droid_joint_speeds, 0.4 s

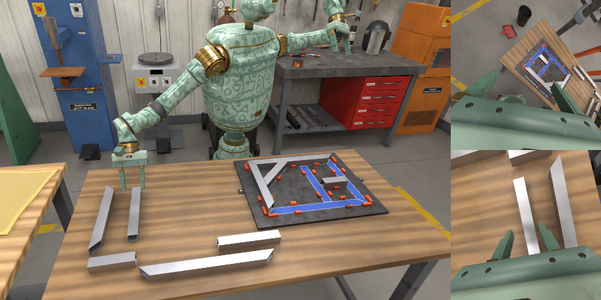R joints -28 35 70 95 83 -101 18, 175 -718 100, 37 -25 -89, -57 -82 -1, 52. L joints 105 58 -55 126 -123 119 27, 406 210 456, 51 -26 -82, -10 -97 24, 110. Torso joints 387. Base. Camera 909 -1052 739, -57 62 -54, 72 69 3

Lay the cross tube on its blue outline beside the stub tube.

[0.25, -0.01, -0.24, -0.43, -0.31, 0.40, -0.41, 0.53, 0.00, 0.00, 0.00, 0.00, 0.00, 0.00, 0.00, 0.00, 0.000, 0.000, 0.000, 0.000]
